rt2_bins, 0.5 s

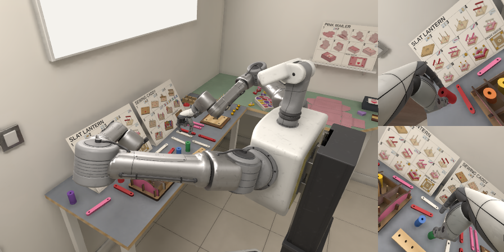R 601 -153 972, -1 0 -100, 99 13 -1, 24, tips 14 23 134, 16 79 136, 7 47 80, -11 44 71. L 634 268 960, 1 1 -100, -99 -14 -1, 12, tips 15 -31 134, 19 -70 135, 7 -48 67, -11 -38 69. Base. Camera -121 757 1720, 52 -68 -52, -79 -61 2

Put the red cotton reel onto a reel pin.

0 128 128 128 128 128 128 196 128 128 128 128 128 128 128 128 128 128 128 128 73 58 121 129 128 128 255 128 128 128 128 128 128 128 128 128 128 128 128 128 128 128
